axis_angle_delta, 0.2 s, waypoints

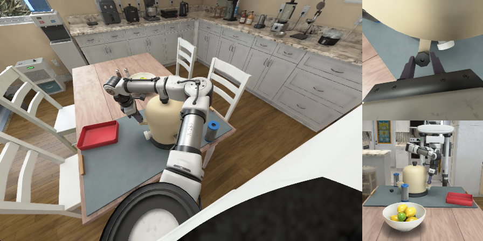R 759 -34 146, -2 -21 -98, -99 12 0, 38. Base. Head -27 49. Camera 239 -35 654, 58 -30 -75, -45 -89 0

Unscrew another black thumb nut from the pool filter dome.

position: -0.1 1.3 0.1
head: 0.1 0.0
